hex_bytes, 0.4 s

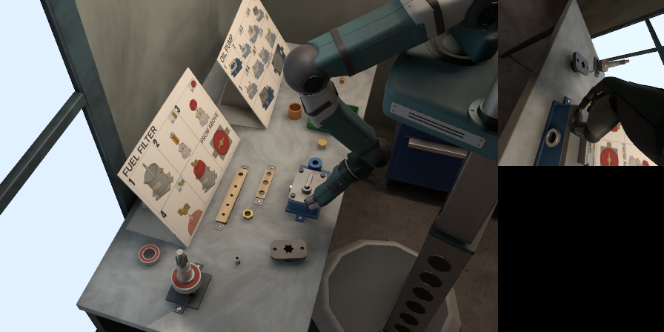R 153 1148 819, -34 87 37, -73 0 -68, 3, tips 17 33 107, 18 59 109, 6 43 74. Camera 1207, -2 77 64, 100 2 0

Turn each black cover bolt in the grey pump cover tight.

800800800800800800FFF82891876884270575780B8007BE
